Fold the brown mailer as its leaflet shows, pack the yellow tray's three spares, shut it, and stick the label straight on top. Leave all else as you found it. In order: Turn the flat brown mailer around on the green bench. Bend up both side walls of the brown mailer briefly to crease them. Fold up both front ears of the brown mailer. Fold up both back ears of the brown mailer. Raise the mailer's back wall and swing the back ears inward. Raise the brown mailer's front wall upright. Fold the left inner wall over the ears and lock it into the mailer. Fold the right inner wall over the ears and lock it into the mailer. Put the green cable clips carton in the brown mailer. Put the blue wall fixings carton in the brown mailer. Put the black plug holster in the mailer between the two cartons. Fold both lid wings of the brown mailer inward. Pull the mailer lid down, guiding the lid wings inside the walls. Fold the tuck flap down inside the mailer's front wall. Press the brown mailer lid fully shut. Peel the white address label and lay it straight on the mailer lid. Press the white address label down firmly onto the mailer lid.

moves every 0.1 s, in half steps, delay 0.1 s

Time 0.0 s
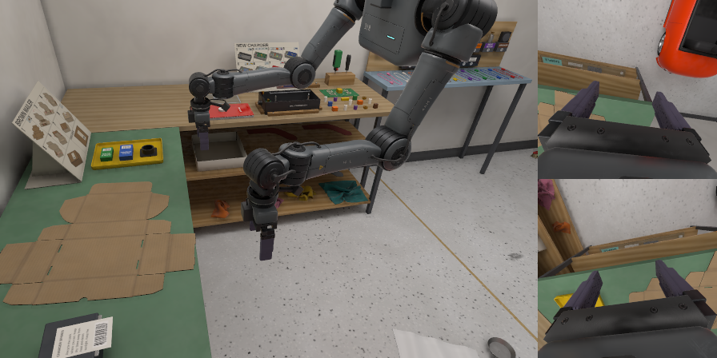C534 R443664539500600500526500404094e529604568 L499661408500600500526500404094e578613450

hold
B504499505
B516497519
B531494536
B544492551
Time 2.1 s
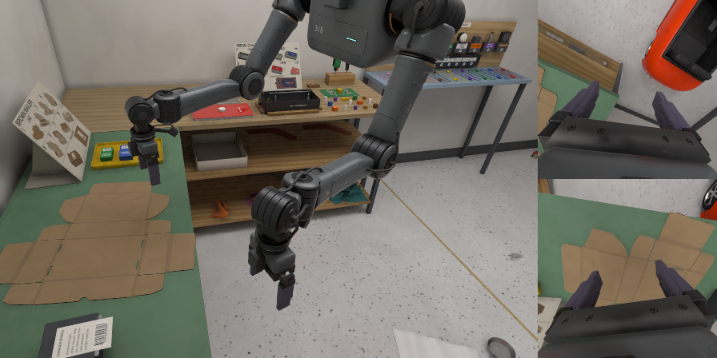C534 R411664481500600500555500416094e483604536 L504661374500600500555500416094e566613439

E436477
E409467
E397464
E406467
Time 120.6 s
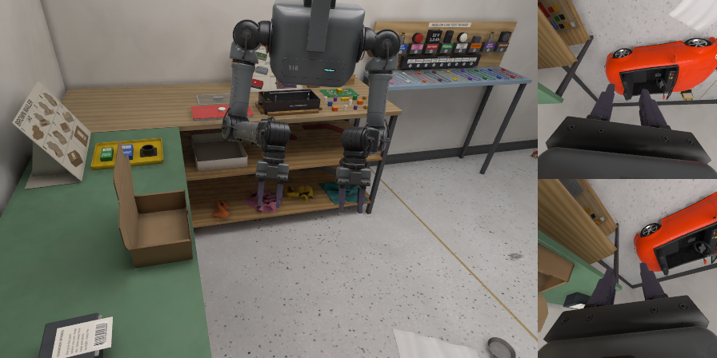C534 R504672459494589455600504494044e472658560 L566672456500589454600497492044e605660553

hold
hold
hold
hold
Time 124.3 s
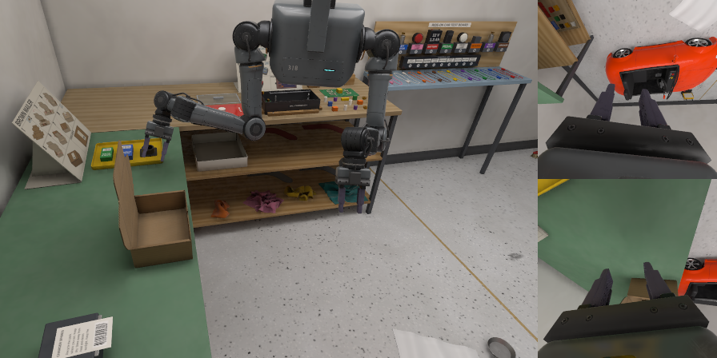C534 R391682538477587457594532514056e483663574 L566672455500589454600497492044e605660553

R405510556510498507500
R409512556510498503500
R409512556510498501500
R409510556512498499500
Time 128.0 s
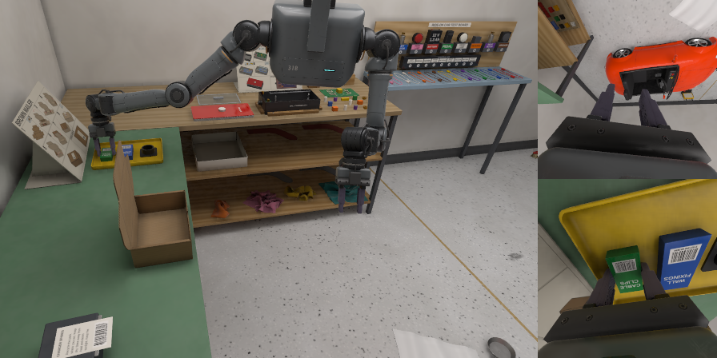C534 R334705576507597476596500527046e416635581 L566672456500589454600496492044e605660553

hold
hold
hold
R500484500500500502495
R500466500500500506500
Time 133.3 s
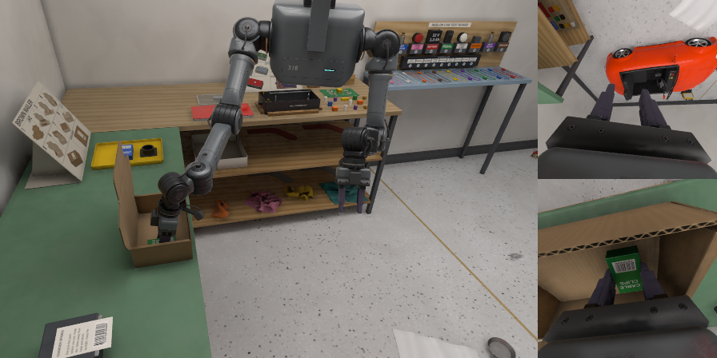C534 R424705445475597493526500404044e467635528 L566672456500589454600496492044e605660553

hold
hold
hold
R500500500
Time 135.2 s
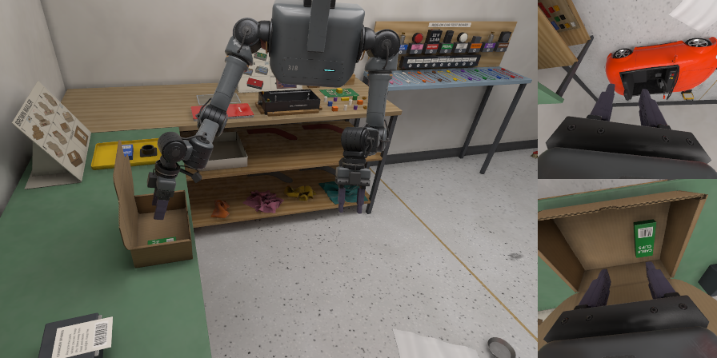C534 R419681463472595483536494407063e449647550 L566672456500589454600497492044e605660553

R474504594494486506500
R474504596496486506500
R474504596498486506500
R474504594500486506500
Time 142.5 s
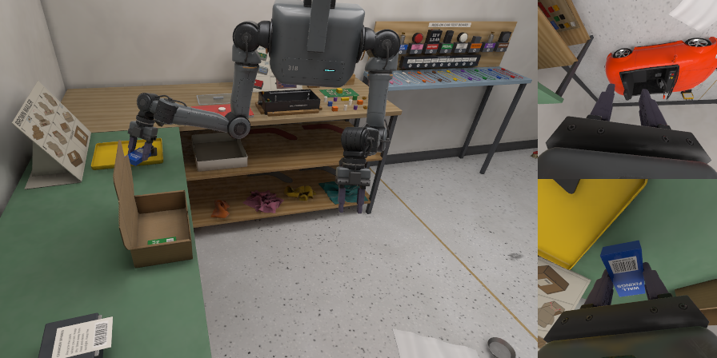C534 R380688543475592471592513463051e472664581 L566672455500589454600496492044e605660553

R552488433493532490500
R554488430491532493500e477500544
R554488430491532493500e463496541
R552488431493532492500e452492535
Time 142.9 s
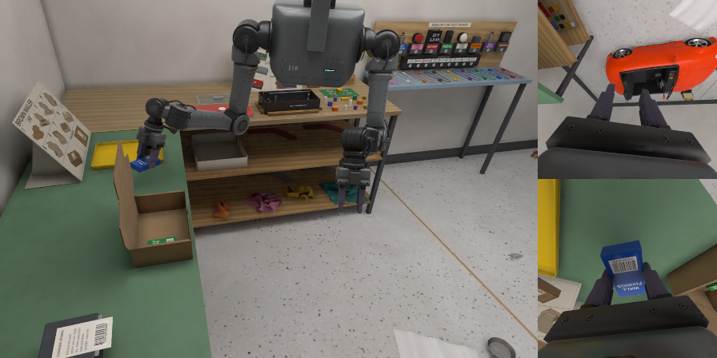C534 R393685527473592472580505440051e467664592 L566672456500589454600496492044e605660553

R552488433494532494500e442488526
R552488431492532495500e437482512
R549490427490532495500e433480494
R541492419490532495500e434478472
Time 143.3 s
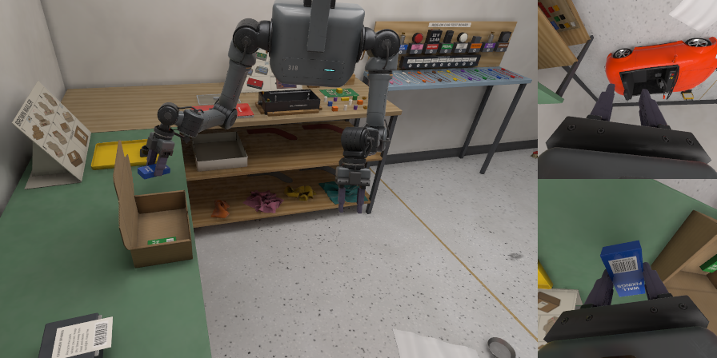C534 R404683512470592474563498422051e453661595 L566672456500589454600496492044e605660553

R534492414492532495500e443476450
R526494408494530494500e457476429
R522498402495530492500
R522500402497530490500
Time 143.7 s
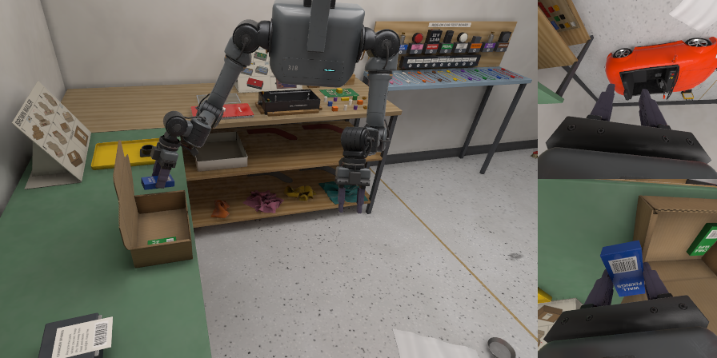C534 R411683492469592477542492410051e443655580 L566672456500589454600496492044e605660553

R520498412501526492500
R516498435505520492500
R509498459506512494500
R505500482504506496500
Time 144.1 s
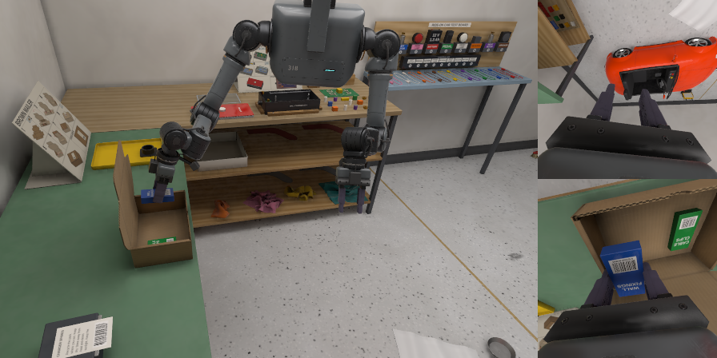C534 R415683477471595485527493404051e442650564 L566672455500589454600496492044e605660553

R502500496
hold
hold
hold
R500516500
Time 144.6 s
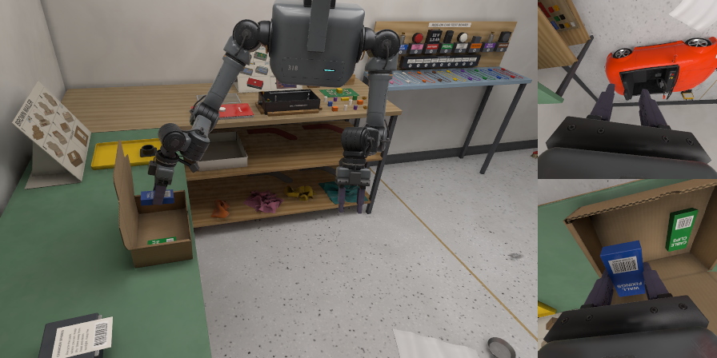C534 R415683477472595486526494404051e442650562 L566672456500589454600496492044e605660553

R500534502504500500500
R502552504506500498500
R502564502508500495500
R502570502508500495500
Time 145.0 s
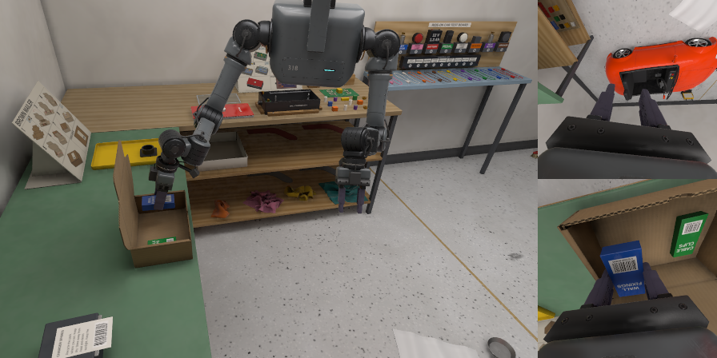C534 R415692477473596489526496404051e450653561 L566672456500589454600496492044e605660553

R500564502506500498500
R500546504504500500500
R500526502502500500510
R500512500500500500507
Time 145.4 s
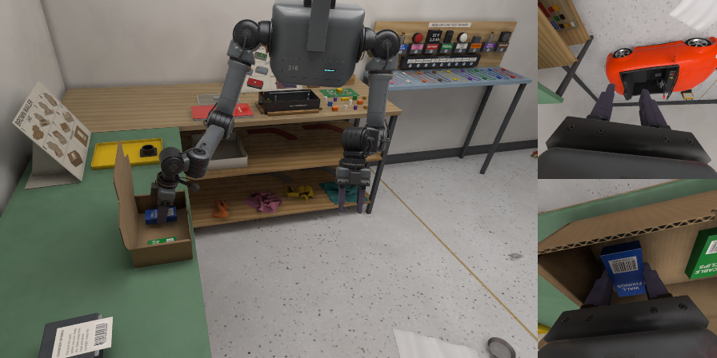C534 R415704478475597493526500403051e458655558 L566672456500589454600496492044e605660553

hold
hold
hold
hold
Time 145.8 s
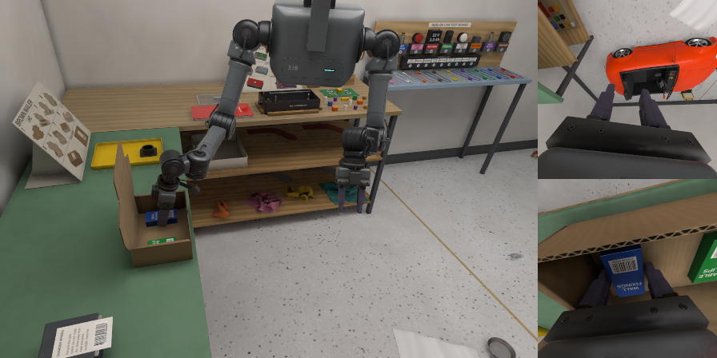C534 R415705478475597493526500403058e459655558 L566672456500589454600496492044e605660553

hold
hold
R500484500498500502500
R498464498496500502500
R496436498492500503500
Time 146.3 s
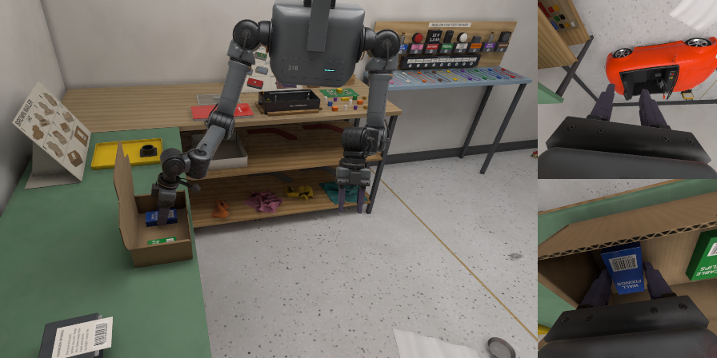C534 R415701477474596492526499403058e456655559 L566672456500589454600496492044e605660553

R496416498488500505508
R496414502483500509500
R495424512481500509500
R491452545486500507500
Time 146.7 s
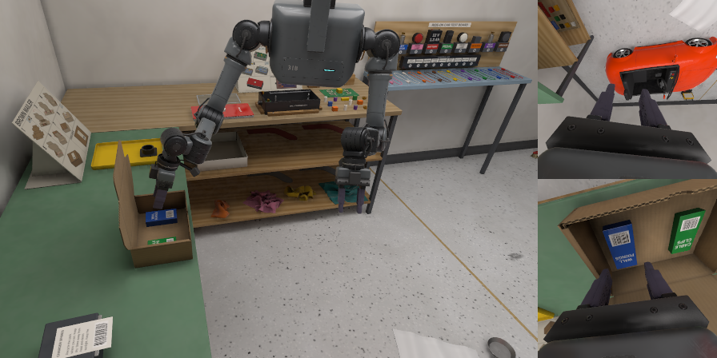C534 R414683478468593480526488404058e444652567 L566672455500589454600497492044e605660553

R481482577492500507500
R476500596496500506500e493518603
R475506602
R475508602502502504500
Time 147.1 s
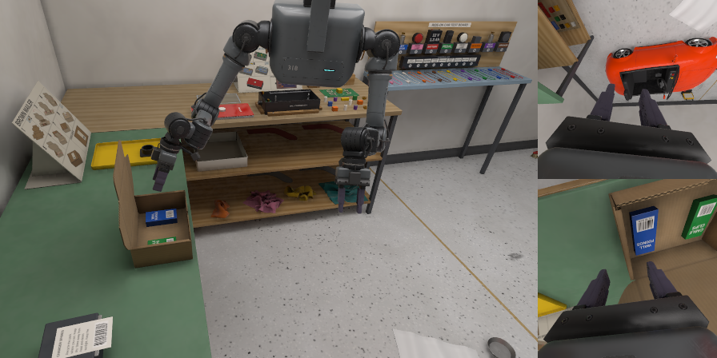C534 R410681498465591476527486405066e440655588 L566672456500589454600497492044e605660553

R470508600504502504500
R462508599506500502500
R462508597508500501500
R460508597508500501500e540510562
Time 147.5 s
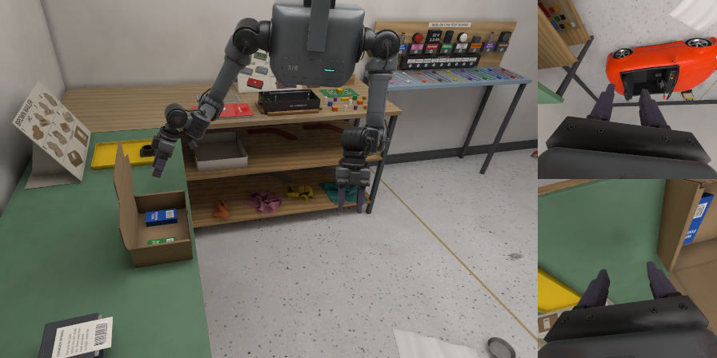C534 R402683520463591480527490404066e444656605 L566672456500589454600497492044e605660553

R456508597508502499500e551512551
R458510599508502499500
R458508597508500499500
R458510597508500497500
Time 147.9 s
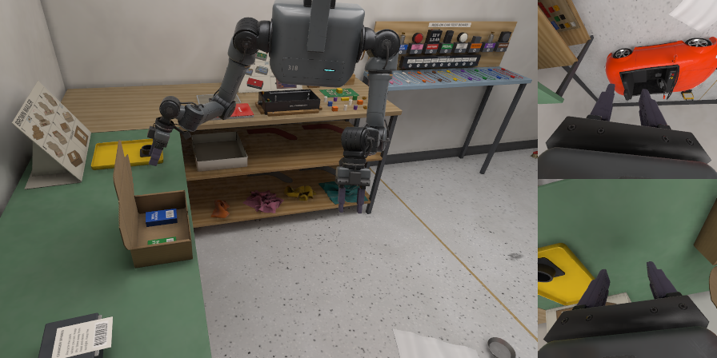C534 R393684542464592485527495404066e457659614 L566672456500589454600497492044e605660553

R456508595508502497500
R456508593508502497500
R456508595506500498500e529510486
R458510597506500498500
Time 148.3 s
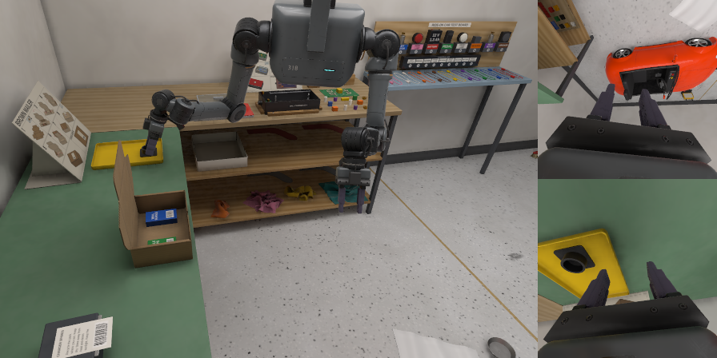C534 R383686563466593490526499404066e466662612 L566672456500589454600497492044e605660553

R458508595
R460510591504502498500
R465512580504502498500
R477518552502500496500
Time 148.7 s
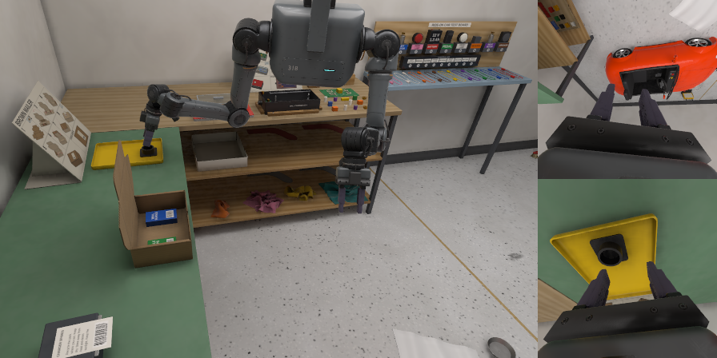C534 R375688584467594492526501403066e468664604 L566672456500589454600497492044e605660553

R491526519502500494500
R498520502
R500506498
hold
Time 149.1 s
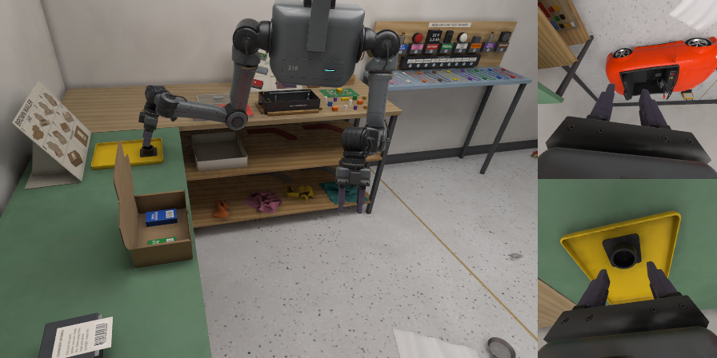C534 R374692586470595493526501403066e468664601 L566672455500589454600496492044e605660553

hold
R500500498500500498500
hold
hold
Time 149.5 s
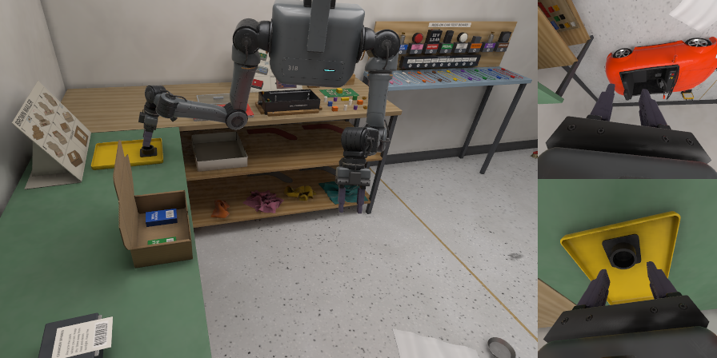C534 R374692586471595493526501403066e468664602 L566672456500589454600496492044e605660553

hold
R500512504500498498500
R499526508500498494500
R498540506500498494500
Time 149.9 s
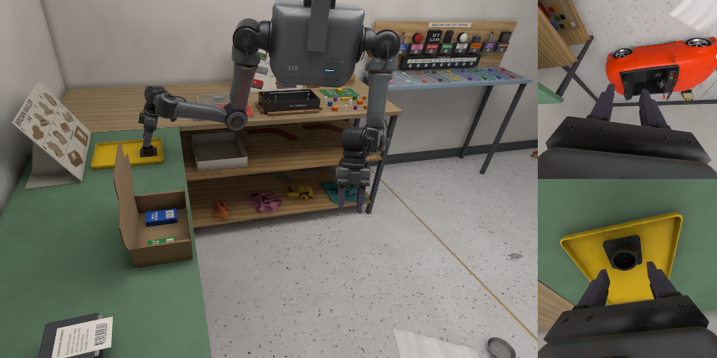C534 R374695587473596493527500404066e468664599 L566672456500589454600496492044e605660553

R498544502
R500538500502500498500
R502526500
R500512502500500500500
